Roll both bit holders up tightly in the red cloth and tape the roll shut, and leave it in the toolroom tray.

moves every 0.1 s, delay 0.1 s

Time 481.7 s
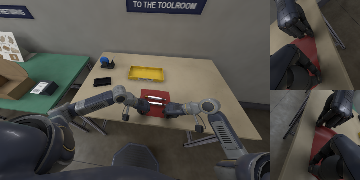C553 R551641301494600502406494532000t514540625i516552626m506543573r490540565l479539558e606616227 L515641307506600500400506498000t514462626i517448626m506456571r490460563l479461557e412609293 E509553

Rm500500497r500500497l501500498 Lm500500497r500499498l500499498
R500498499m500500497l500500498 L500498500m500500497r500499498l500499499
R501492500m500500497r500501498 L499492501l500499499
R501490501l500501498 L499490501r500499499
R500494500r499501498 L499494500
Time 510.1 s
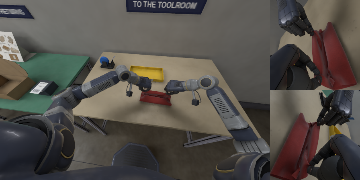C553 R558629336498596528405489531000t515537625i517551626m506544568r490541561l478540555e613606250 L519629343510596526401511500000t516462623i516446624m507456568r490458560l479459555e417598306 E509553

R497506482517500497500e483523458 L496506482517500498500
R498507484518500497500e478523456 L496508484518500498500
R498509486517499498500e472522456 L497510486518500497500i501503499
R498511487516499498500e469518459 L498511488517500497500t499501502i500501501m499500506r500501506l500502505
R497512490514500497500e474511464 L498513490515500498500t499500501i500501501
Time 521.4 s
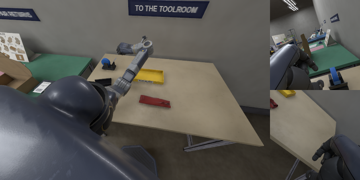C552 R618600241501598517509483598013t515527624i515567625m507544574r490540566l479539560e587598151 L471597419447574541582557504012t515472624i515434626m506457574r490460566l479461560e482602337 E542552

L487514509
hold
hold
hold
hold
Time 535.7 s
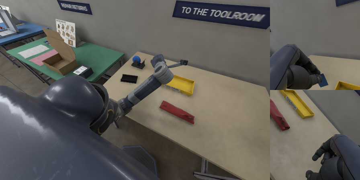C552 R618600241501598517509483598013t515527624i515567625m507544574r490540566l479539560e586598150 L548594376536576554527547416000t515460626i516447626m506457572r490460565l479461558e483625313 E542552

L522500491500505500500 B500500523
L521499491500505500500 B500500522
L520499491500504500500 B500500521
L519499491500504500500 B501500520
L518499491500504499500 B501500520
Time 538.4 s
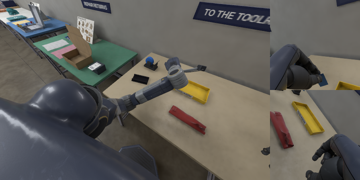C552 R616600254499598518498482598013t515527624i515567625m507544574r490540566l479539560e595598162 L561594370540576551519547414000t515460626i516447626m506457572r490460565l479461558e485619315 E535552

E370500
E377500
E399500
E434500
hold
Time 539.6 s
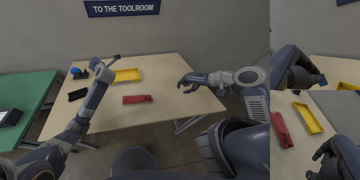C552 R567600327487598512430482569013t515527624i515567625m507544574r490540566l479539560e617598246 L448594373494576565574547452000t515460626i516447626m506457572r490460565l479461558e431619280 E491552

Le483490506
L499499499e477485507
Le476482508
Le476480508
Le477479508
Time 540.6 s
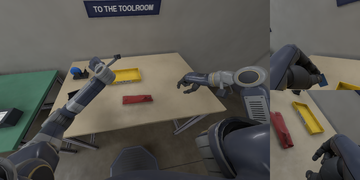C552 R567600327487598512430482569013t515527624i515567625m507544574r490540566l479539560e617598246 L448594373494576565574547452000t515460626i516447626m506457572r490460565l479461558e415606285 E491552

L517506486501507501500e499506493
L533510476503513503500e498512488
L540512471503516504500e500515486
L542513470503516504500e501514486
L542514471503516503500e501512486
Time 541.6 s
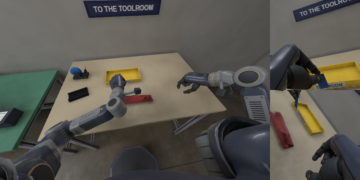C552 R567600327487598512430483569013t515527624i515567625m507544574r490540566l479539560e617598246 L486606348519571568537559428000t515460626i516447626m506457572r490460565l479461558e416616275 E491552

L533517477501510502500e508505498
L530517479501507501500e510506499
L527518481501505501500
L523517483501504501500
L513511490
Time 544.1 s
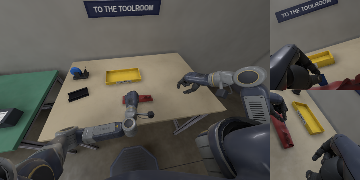C552 R567600327487598512430482569013t515527624i515567625m507544574r490540566l479539560e616598246 L505627335525570567525562426000t515460626i516447626m506457572r490460565l479461558e422622271 E491552

L500508490
L500508491
L500508492
L500509493
L500509494
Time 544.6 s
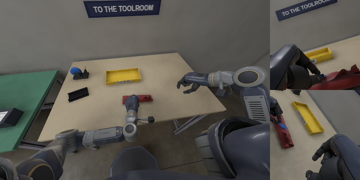C552 R567600327487598512430482569013t515527624i515567625m507544574r490540566l479539560e616598246 L506631331525570567525562426000t515460626i516447626m506457572r490460565l479461558e422623268 E491552

L500508496
L499507497
L499505497
L499502498
hold
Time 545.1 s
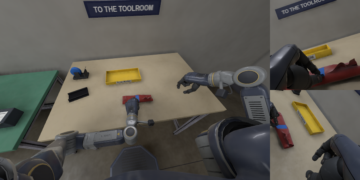C552 R567600327487598512430482569013t515527624i515567625m507544574r490540566l479539560e616598246 L506636329525570567525562426000t515460626i516447626m506457572r490460565l479461558e422624267 E491552

hold
L499500501493501500500
L498499503485503499500t500499499i500500499m500500501l500500501e497497504
L498498503482505499500t500502499i499497500m500500502r500500501
L499499502482505499500t500503499i499495500l500500502
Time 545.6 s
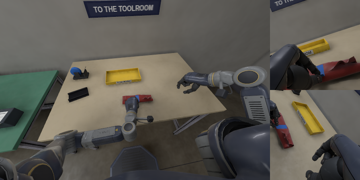C552 R567600327487598512430482569013t515527624i515567625m507544574r490540566l479539560e616598247 L506636330528579555523550417000t515461626i516448626m506457573r490460565l479461558e421624267 E491552

L499499503482504499500i499492500r500500501l500500501
L499499503482504499500
L499500502483505499500i500497499e499492514
L498500503483505499500
L498500503482504499500
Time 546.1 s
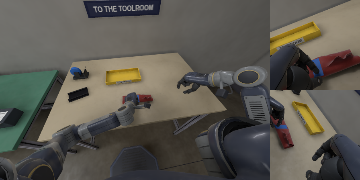C552 R567599327487598512430482569013t515527624i515567625m507544574r490540566l479539560e617598247 L506636331533592520515516402000t515463625i516442625m506456574r490460566l479461560e421620274 E491552

L499500502483504499500
L500500500490503499500
hold
hold
L499499499
Lt500504500i499495500
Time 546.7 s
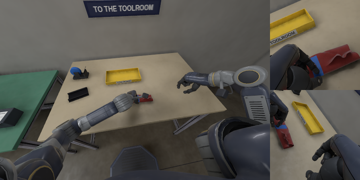C552 R567599327487598512430482569013t515527624i515567625m507544574r490540566l479539560e617598247 L506637331534594504511500401000t515463625i516443625m506456574r490460566l479461560e421617277 E491552

L499499500t500513500i498486500
L499500501t500520500i499478500
L499500501t500525500i499470499
L499500502i500472499
L499500503i500479498
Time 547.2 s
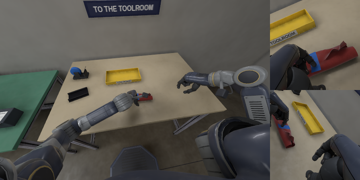C552 R567599327487598512430482569013t515527624i515567625m507544574r490540566l479539560e617598247 L506637331534594504511500401034t515486625i515417625m506456574r490460566l479461560e421617278 E491552

L499500503i501490499
L499499502i500497499
L499499502i500504501
L499499502i499509502
L499500502i500509502
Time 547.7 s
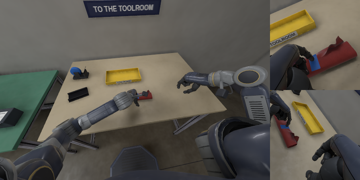C552 R567599327487598512430482569013t515527624i515567625m507544574r490540566l479539560e617598246 L506637333534594504511500401047t515493625i515406624m506456574r490460566l479461560e422617278 E491552

L499500502
L499500501i500504500
L499500501e499496503
L499500502i500503500
Li500502500
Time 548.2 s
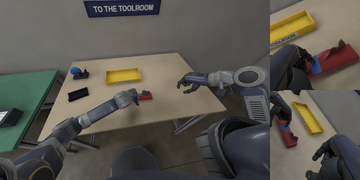C552 R567600327487598512430482569013t515527624i515567625m507544574r490540566l479539560e617598246 L505637335534594504511501401042t515493625i515414625m506456574r490460566l479461560e421616279 E491552

L499500499501500500500
L499501498503500500500
L499502496504500500500i500499500
L500502495504500501500
L500501495504500501500
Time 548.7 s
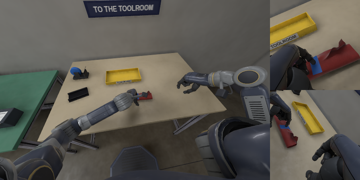C552 R567600327487598512430482569013t515527624i515567625m507544574r490540566l479539560e617598246 L505637335534594509511505401042t515493625i515414625m506456574r490460566l479461560e421617278 E491552

L500501496504500500500
L500501496503500500500
L500501497502500500500
hold
hold
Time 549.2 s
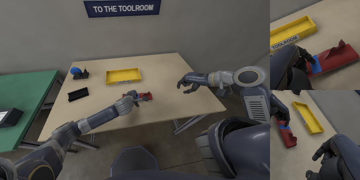C552 R567600327487598512430482569013t515527624i515567625m507544574r490540566l479539560e617598246 L506638334533593514511511401042t515493625i515414625m506456574r490460566l479461560e421619275 E491552

L499500497
L499500494
L499500493
L500500494
L500500494
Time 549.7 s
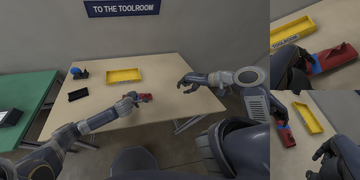C552 R567600327487598512430482569013t515527624i515567625m507544574r490540566l479539560e617598246 L506638332533593514511511401043t515493625i515414625m506456574r490460566l479461560e421619274 E491552

L500500493
L500500493
L500500493
L500500494
L500500494i499502500e499499501
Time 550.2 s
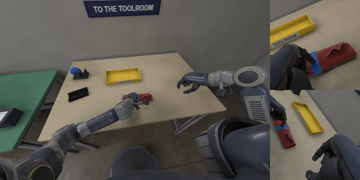C552 R567600327487598512430482569013t515527624i515567625m507544574r490540566l479539560e617598246 L506638329533593514511511401043t515493625i515413625m506456574r490460566l479461560e421620273 E491552

hold
hold
Li500503500
hold
L499499499
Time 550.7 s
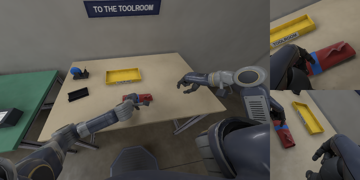C552 R567600327487598512430482569013t515527624i515567625m507544574r490540566l479539560e617598246 L506638328533593514511511401043t515493625i514414625m506456574r490460566l479461560e420620273 E491552

L499495501
L499492504
L498494510i501500500
L497498514i500499500
L498503511i500498500
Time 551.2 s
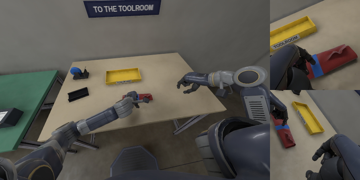C552 R567600327487598512430482569013t515527624i515567625m507544574r490540566l479539560e617598247 L506636331533593514511511401042t515493625i515416625m506456574r490460566l479461560e421619275 E491552

L499506504
L499505500
hold
L499496497
L499493494
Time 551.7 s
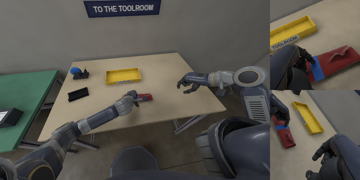C552 R567600327487598512430482569013t515527624i515567625m507544574r490540566l479539560e617598246 L505637333533593514511511401042t515493625i515414625m506456574r490460566l479461560e421619275 E491552

L501493486e500500500
L502497479e500502497
L501501481
L500504487
L500506493
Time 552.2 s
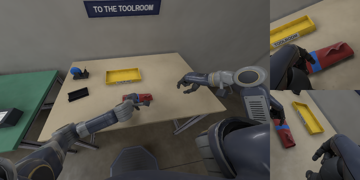C552 R567600327487598512430482569013t515527624i515567625m507544574r490540566l479539560e617598247 L506636325533593514511511401042t515493625i515414625m506456574r490460566l479461560e421620273 E491552

L500506497
L499501499
L499496499
L499490499
L499486499
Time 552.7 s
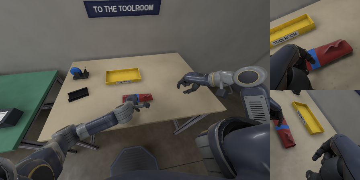C552 R567600327487598512430482569013t515527624i515567625m507544574r490540566l479539560e617598246 L506636325533593514511511401042t515493625i515414625m506456574r490460566l479461560e421620272 E491552

L499489499
hold
hold
hold
R487506505495507505500t500492500i500508500 L496498503499500498500t500508500i500491500
R474514512491515510500t500483500i500517500 L491497508499500496500
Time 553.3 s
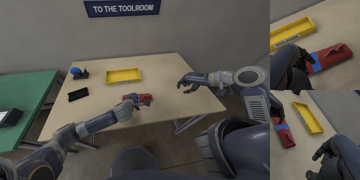C552 R566600327487598511431482571013t515527624i515567625m507544574r490540566l479539560e616598248 L506633325533593514511511401043t515493625i515414625m506456574r490460566l479461560e421620274 E491552

R469517515489517512500t500476500i500524500 L489496510498500495500
R469516514489517512500t500479500i500520500 L489496510498501495500e489497496
R470516513490518512500 L489496510499501495500e489497496
R470517513490518512500 L490496509499500495500e491498494
R470517513489517512500 L490496508498500495500
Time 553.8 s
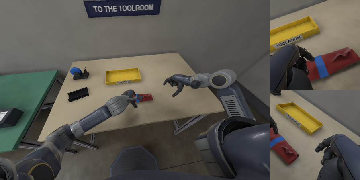C552 R551608334468595500458486590053t515501625i515593626m507544574r490540566l479539560e613603254 L502631330541591511511507401054t515500625i515405625m506456574r490460566l479461560e416619271 E491552

R470517512490516511500 L489496509498501495500
R471517511492514509500 L489496510498501495500
R471517508493512508500e487513512 L490496509499500496500
R472517504496508505500e488512510 L491496508499500496500
R473517501498504502500e487512508 L492497507499500496500
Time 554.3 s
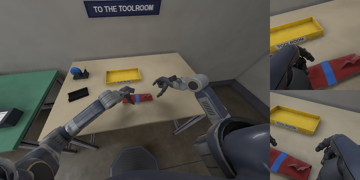C552 R533619341448585495488499599055t515499624i515594626m507544574r490540566l479539560e605612263 L496629336549587507510502401055t515500625i515405625m506456574r490460566l479461560e412618268 E491552

R473518500e486512507 L494500506499500497500
R474518499e486511506 L497502505
R474518499e487511505 L500504504500500499500
R476517499e487510505 L501504503
R485510499e492506503
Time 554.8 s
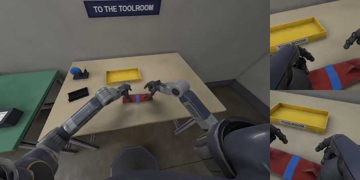C552 R520628342447585495490500599055t515499624i515594626m507544574r490540566l479539560e599617265 L495630339553585506510500401055t515500625i515405625m506456574r490460566l479461560e411618267 E491552

Re498502502
R500499499 L500500499
R500499498
R499501498 L501500499
R497507498 L503507499500501500500
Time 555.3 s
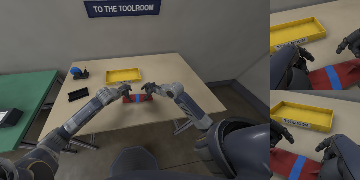C552 R516631342448585495490500599055t515499624i515594626m507544574r490540566l479539560e597619266 L495631340553585506510500401055t515500625i515405625m506456574r490460566l479461560e411618267 E491552

R495513498500501500500 L505514499
R495516498 L505515500500501500500
R497515498 L503515499
R499513498 L501513499
R500512499 L500512499e500502495
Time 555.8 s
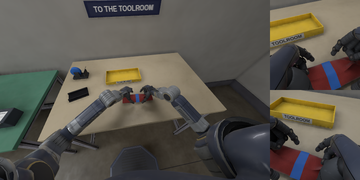C552 R514637341448585495491500600055t515499624i515594626m507544574r490540566l479539560e594622263 L497637340553585505509500400055t515500625i515405625m506456574r490460566l479461560e413621265 E491552

R500509499 L500509499e499501496
R500507499 L499506499e500502497
L499503499e500501499
L500501499
hold
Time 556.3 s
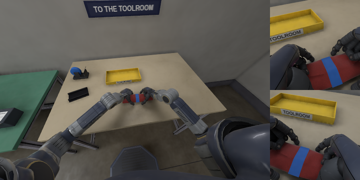C552 R514642341448585495491500600055t516499624i515594626m507544574r490540566l479539560e593623261 L497642340553585505509500400055t515500625i515405625m506456574r490460566l479461560e413622263 E491552

Rr499500500 Lt500501500
Rt499504500i500497500 Lt500497500i500504500
Rt499505500i500496500 Lt500496500i500505500
Ri500496500 Li500505500
Rt499505500i500496500 Lt499496500i500505500
Rt499505500i500496500 Lt499496500i500505500
